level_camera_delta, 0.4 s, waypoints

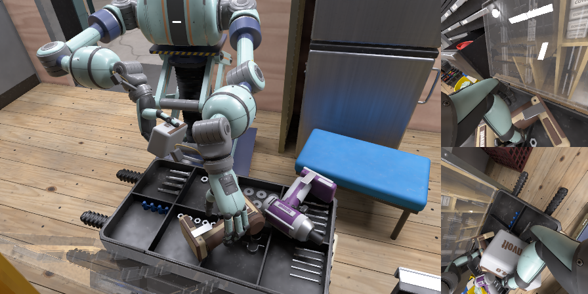R -163 507 646, 82 22 -52, -38 90 -21, 68, tips 16 9 125, 21 92 127, 4 92 125, -13 92 121. L -39 594 423, -22 97 3, -55 -15 82, 62, tips 15 -8 124, 21 -86 126, 4 -85 125, -12 -85 121. Camera 1252, -4 65 76, 100 6 0

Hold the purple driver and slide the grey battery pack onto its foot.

R529465541494531503485t502543489i500481501m501484498r500493500 L548465536491485482501t500499500i500500500m500500500r500500500
